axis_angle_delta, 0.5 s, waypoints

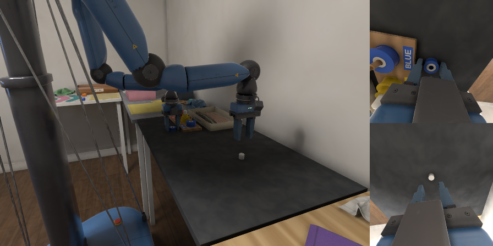R 563 -253 863, 0 0 -100, 100 0 0, 38. L 408 131 784, 0 0 -100, -100 0 0, 45. Base. Camera 135 -847 1151, 31 89 -32, 94 -33 -1

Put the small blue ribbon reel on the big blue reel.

right rotation: 0.06 -1.00 -0.03 0.7
left position: 0.0 0.0 0.0; rotation: -0.26 -0.15 -0.95 0.2; gripper: 3.5
base: 0.0 0.0 0.0
